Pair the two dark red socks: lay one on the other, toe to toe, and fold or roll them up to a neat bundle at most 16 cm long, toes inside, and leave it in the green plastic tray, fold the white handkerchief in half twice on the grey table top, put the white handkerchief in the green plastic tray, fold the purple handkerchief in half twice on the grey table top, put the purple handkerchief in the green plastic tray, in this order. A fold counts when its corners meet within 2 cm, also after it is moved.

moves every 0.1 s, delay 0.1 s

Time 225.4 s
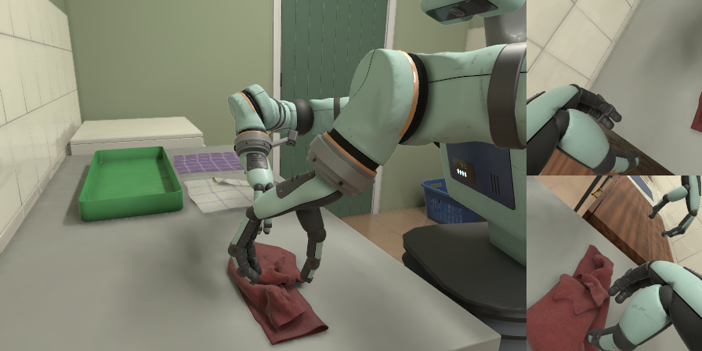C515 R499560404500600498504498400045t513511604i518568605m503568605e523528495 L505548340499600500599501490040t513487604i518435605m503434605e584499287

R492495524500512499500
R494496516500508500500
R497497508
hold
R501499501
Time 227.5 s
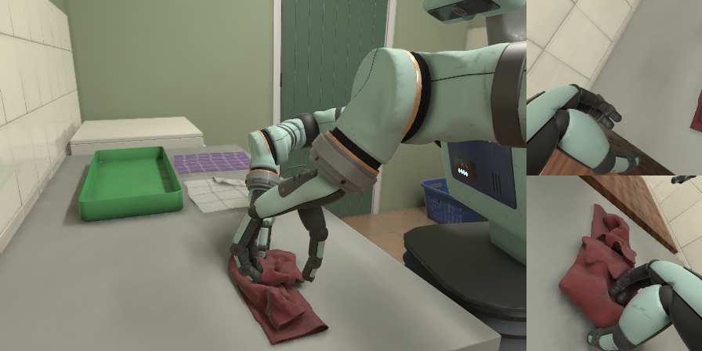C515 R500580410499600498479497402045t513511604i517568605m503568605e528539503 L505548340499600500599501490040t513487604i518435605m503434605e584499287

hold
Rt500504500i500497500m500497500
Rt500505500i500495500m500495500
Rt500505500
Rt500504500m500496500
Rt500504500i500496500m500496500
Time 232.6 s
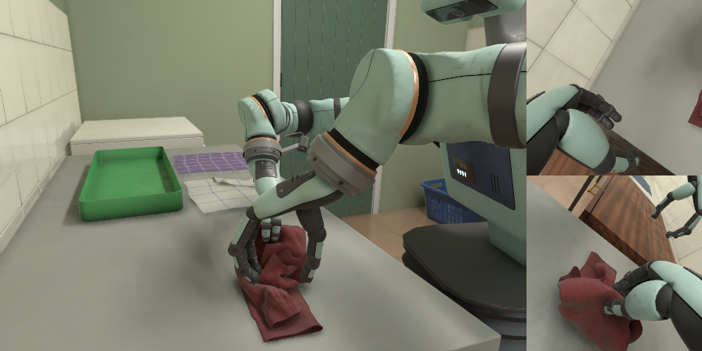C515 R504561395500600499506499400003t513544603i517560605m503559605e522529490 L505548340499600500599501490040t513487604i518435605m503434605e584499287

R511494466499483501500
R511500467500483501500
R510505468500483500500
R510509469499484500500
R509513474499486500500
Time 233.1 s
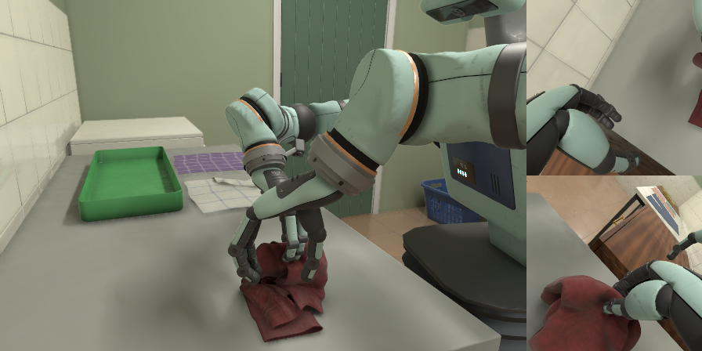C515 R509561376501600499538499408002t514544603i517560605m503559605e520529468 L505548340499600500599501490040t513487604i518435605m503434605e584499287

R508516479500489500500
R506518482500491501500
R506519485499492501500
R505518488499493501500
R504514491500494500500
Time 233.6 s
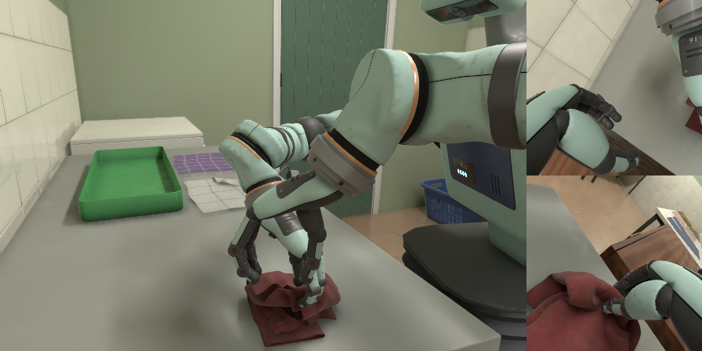C515 R513571365501600499556498417002t514545603i517560605m503558605e524534451 L505548340499600500599501490040t513487604i518435605m503434605e584499287

R503507495t501514492i501485496m501494498
R501500499t499491500i501493499m501499500
Rt498475502i501499501m500502501
Rt498477501i500502501m500503501
Rt499478500
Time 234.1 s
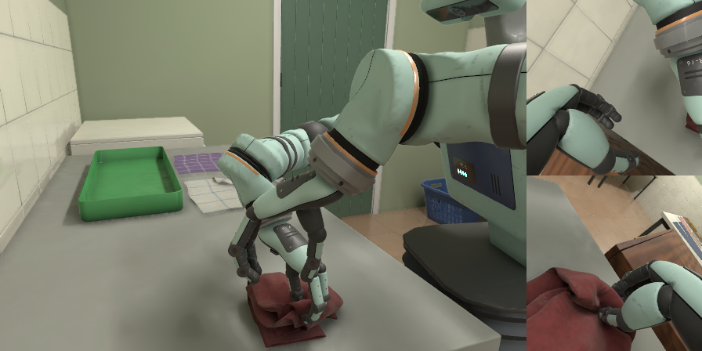C515 R513574363501600499559499419015t513531605i518558605m504559605e526536447 L505548340499600500599501490040t513487604i518435605m503434605e584499287

Rt500490500i500502500
Rt500496500
hold
R502498502t500501500
hold
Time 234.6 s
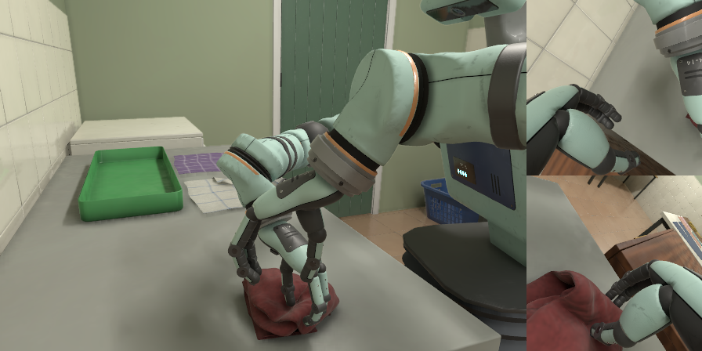C515 R513574363501600499559499419031t513517605i518561606m504561606e526536447 L505548340499600500599501490040t513487604i518435605m503434605e584499287

R501498502
hold
hold
R501491501t500498500i500502500m500502500
R501482501t500492500i500508500m500508500
R502473501t500487500i500513500m500513500
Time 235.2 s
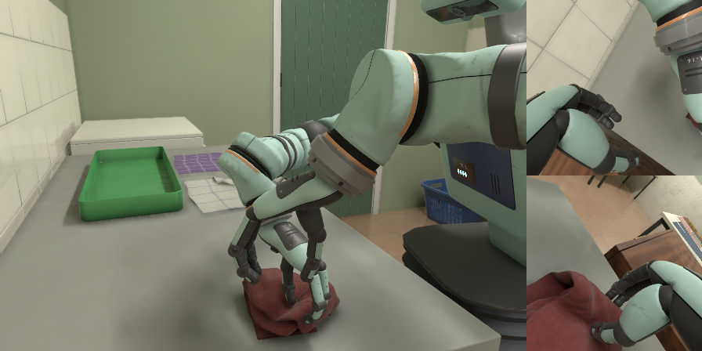C515 R513573363501600499559498419031t513518605i518561606m504561606e526535447 L505548340499600500599501490040t513487604i518435605m503434605e584499287

R502467502500503500500t500483500i500516500m500517500
R500471504500509500500t500482500i500517500m500518500
R499480505500515500500t500483498i500513499m500516499
R499488506500520500500t500489498i500509498
R498494507500522500500
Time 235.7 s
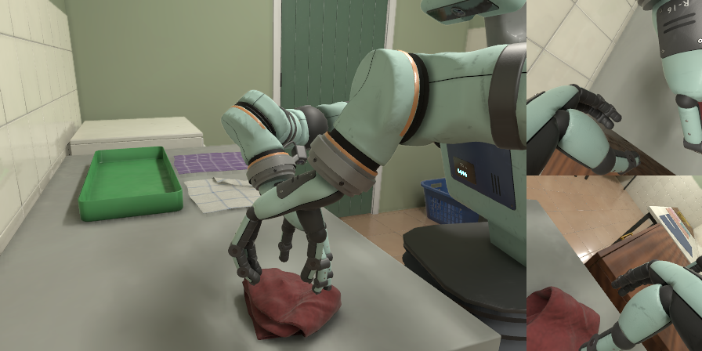C515 R513560364501600499548499412077t513495605i518585606m503584606e523528451 L505548340499600500599501490040t513487604i518435605m503434605e584499287

R498496507499523500500m500502500e494493521
R499496507499523500500i500504499
R499496507500522500500
R499496507500522500500
R498496507500523500500
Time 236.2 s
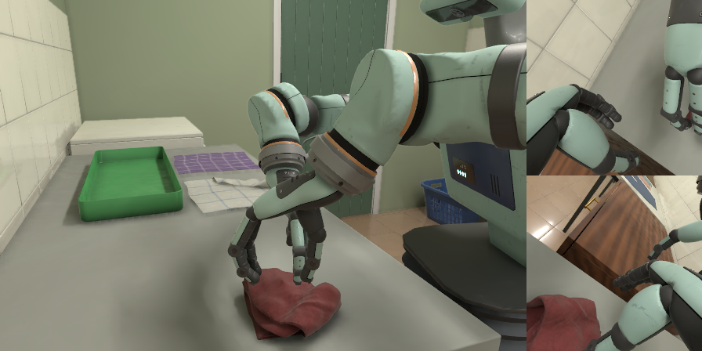C515 R512558367500600499507499400081t513489603i518587605m503590605e520523462 L505548340499600500599501490040t513487604i518435605m503434605e584499287

R498496507500523500500
R499496507500523500500
R499497507500523500500
R498496507500523500500
R499496507500522500500
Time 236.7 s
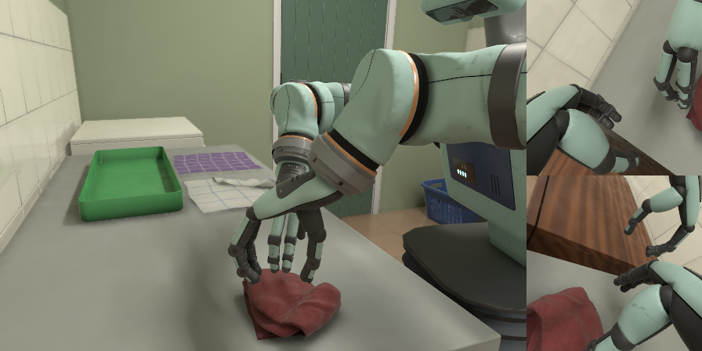C515 R510557370499600499464499407081t513489603i518588604m503590605e520515467 L505548340499600500599501490040t513487604i518435605m503434605e584499287

R499496506500520500500
R499497505500518500500
R499497504500514500500
R500497504500509500500
R501498503500505500500
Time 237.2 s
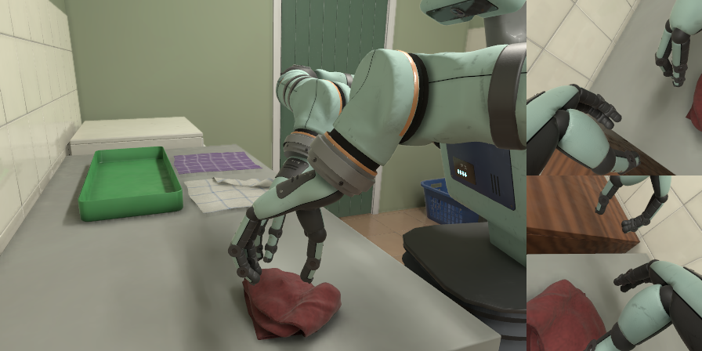C515 R509556373499600499433499425081t513489603i518588604m503590605e521508466 L505548340499600500599501490040t513487604i518435605m503434605e584499287

hold
hold
hold
R501500500500503501500
R501503500500507501500
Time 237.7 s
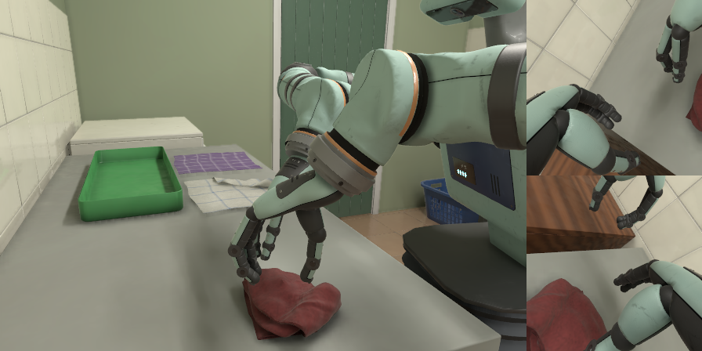C515 R509556373499600499430499429081t513489603i518588604m503590605e521507465 L505548340499600500599501490040t513487604i518435605m503434605e584499287

R501507500500512500500
R501509500499516500500
R500511500500519500500
R500513499500521501500
R501514499500519501500
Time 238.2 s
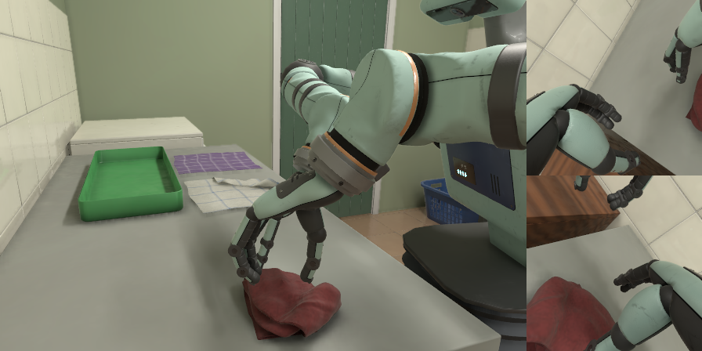C515 R508561373498600499412498452081t513489603i518588604m503590605e522505460 L505548340499600500599501490040t513487604i518435605m503434605e584499287

R501515500500515501500
R500515501500510500500
R501516501500506500500
R501516501
R501517501499501500500
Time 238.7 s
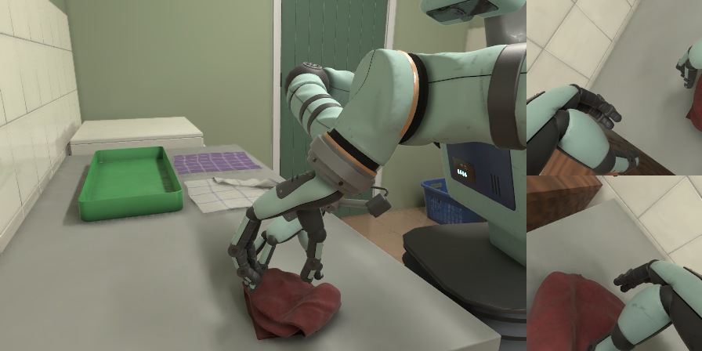C515 R508571372498600500404498472081t513489603i518588604m503590605e524507452 L505548340499600500599501490040t513487604i518435605m503434605e584499287

R501517501
R501516501
R501515501
R501513501
R501507501
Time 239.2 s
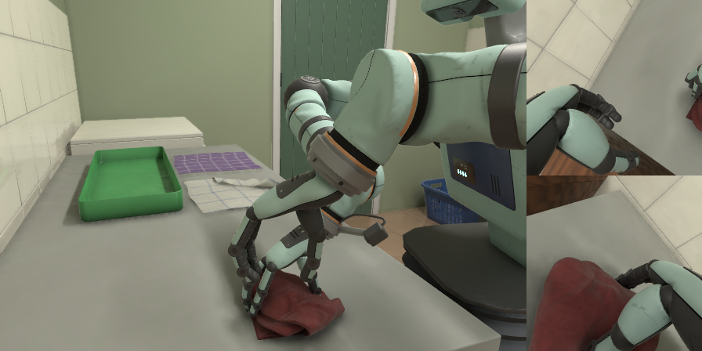C515 R508580372498600499404498472081t513488603i518588604m503590605e523514451 L505548340499600500599501490040t513487604i518435605m503434605e584499287

hold
R501504501500500501500t501502501
hold
Rt501503501
R502503502t501512502i500495501m500495500
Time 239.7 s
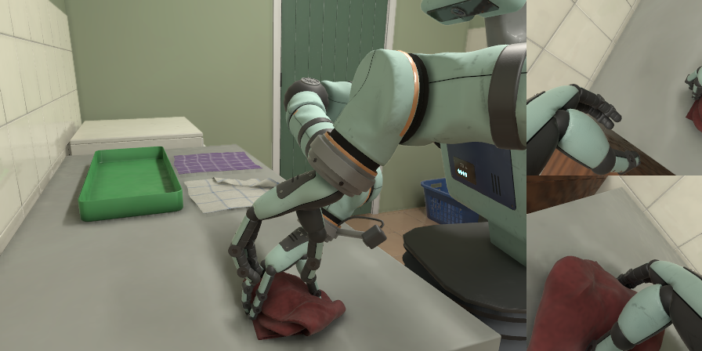C515 R508580372499600500404499472081t512488603i518588604m503590605e523515450 L505548340499600500599501490040t513487604i518435605m503434605e584499287

Rt501513502i500489501m500489500
Rt501516501i500489500m500488500
Rt501507502i500492499m500488500
Rt501501501i500492499m500488500
Ri500488500m500488500
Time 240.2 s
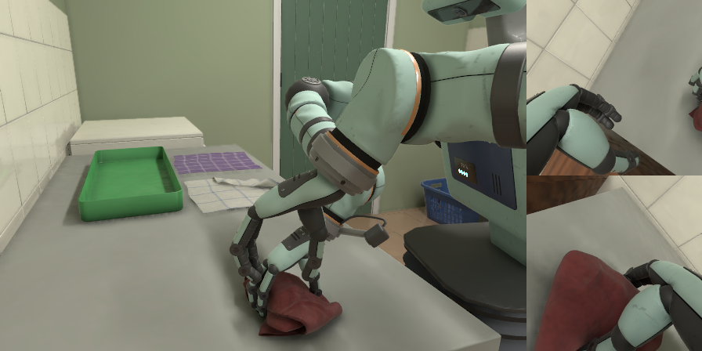C515 R509580372499600500404499472068t512495604i518575605m503575605e523515451 L505548340499600500599501490040t513487604i518435605m503434605e584500287

Ri500487500m500488500
Ri500488500m500488500
Rt501508502i500498500m500499500
Rt501522501i500492498m500497498
Rt502534499i500486496m500494498
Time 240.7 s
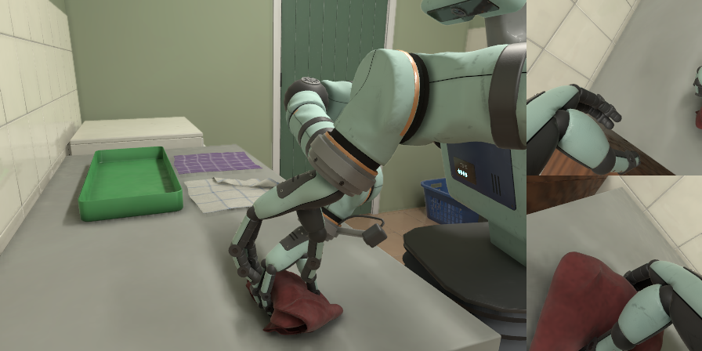C515 R508580372499600500404499472055t512494604i518562605m503562605e523515451 L505548340499600500599501490040t513487604i518435605m503434605e584500287

Rt502538497i500483495m500491497
Rt503533495i499488496m500492498
Rt503528492i499487496m500488498
Rt503521492i499486496m500488498
Rt503517494i500486497m500490499
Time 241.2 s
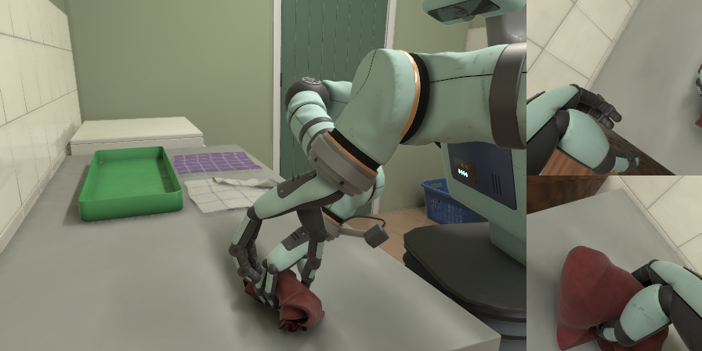C515 R509580372499600500404499472012t512524603i517548602m503550603e523515451 L505548340499600500599501490040t513487604i518435605m503434605e584500287

R500500501t503513496i500488497
R500493502t502509498i500490498m501494500
R499485503t501507499i500492499
R498475505t501506499m500495500
R497469508t501505500i500494499
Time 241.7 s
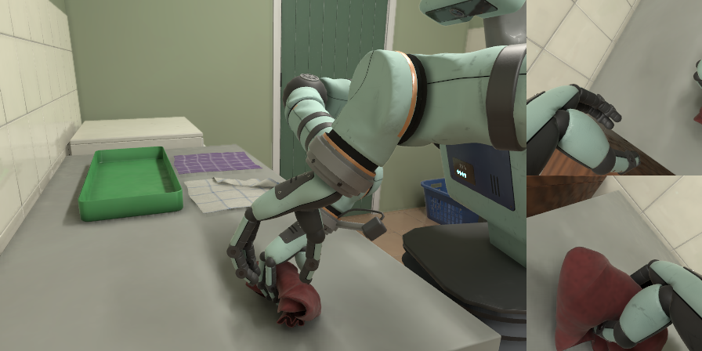C515 R508576373498600499404498472013t513520604i517546605m504546605e523513451 L505548340499600500599501490040t513487604i518435605m503434605e584500287

R494465511t500505500m500496500
R493468512i500495499
R494474510t500506499
R496483506i500496499
R499491503t500506499i500496499m500497499
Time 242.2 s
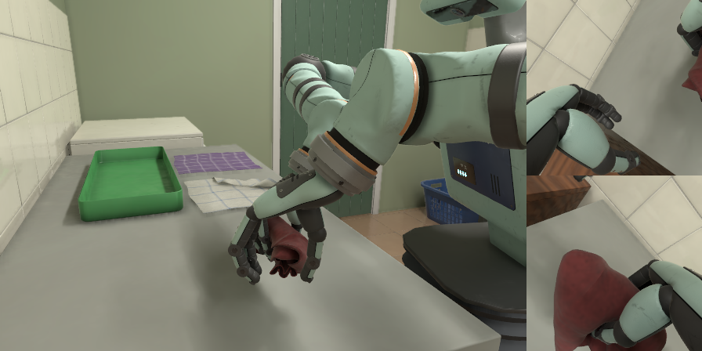C515 R504561378497600499404497472015t512517605i518545606m504544606e523503458 L505548340499600500599501490040t513487604i518435605m503434605e584499287

Rt500506499
Rt500505499
hold
R501499501
Ri499497499
R501500501
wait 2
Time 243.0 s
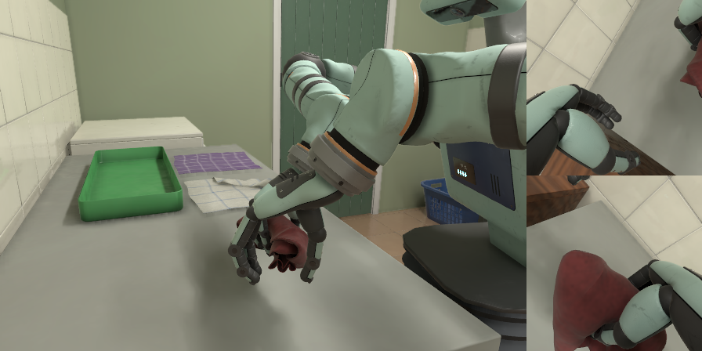C515 R504560378498600499404497472015t512516605i518544606m504544606e523502459 L505548340499600500599501490040t513487604i518435605m503434605e584499287

hold
R497495506
R491491513
R484487523500501499500
R479483531
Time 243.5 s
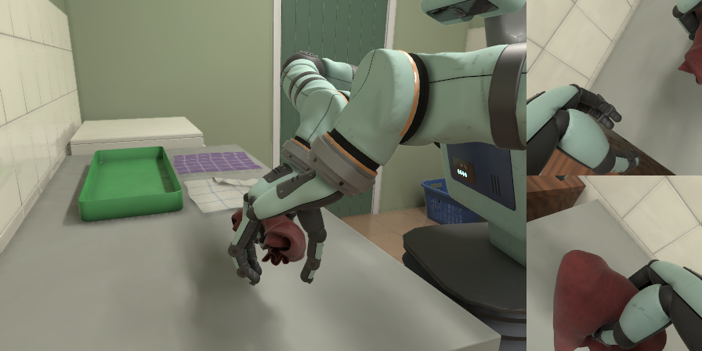C515 R501558381498600499404498472015t512516605i517544606m504544606e523502462 L505548340499600500599501490040t513487604i518435605m503434605e584499287

R473480538500501500500
R469479543500501501500
R467482546500501502500
R466487547500502502500
R465491548500502502500
